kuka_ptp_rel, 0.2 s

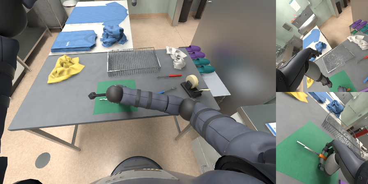R joints 47 6 -75 93 12 -90 75, 502 71 855, 0 0 -100, 100 -1 0, 2, tips 17 34 107, 19 56 108, 6 45 63, -10 43 56, -22 42 51. L joints 111 2 -71 62 67 -98 55, 610 -39 1310, 0 0 -100, -100 0 0, 96, tips 15 12 123, 21 -106 124, 4 -106 125, -13 -107 122, -28 -104 102. Torso joints 735. Base. Head -6 54. Camera 123 -7 1436, 58 -6 -81, -10 -99 0

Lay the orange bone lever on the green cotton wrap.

R: PTP_REL {A1 -0.45, A2 -0.50, A3 -0.14, A4 -1.30, A5 -0.67, A6 0.45, A7 0.62}
R: GRIP(0.0)
